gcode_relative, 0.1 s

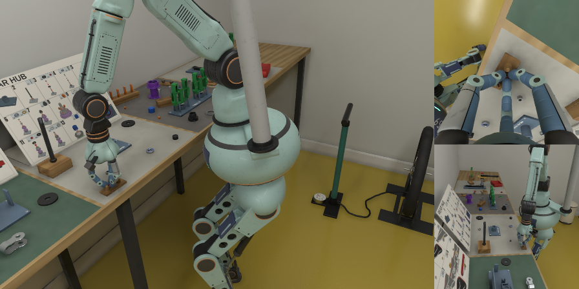R 346 189 823, 0 0 -100, 80 -60 0, 6, tips 0 -10 147, 11 6 147, -9 6 147. Base. Camera 54 1052 1428, -3 -86 -50, -100 6 -4

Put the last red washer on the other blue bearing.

G91 G1 X0.0 Y0.0 Z0.0 A0.0 B0.0 C0.0 S0.0
M100 (thumb) 0.0 1.5 -0.5
M100 (index) -1.2 -0.6 -0.4
M100 (middle) 1.5 -1.2 -0.3
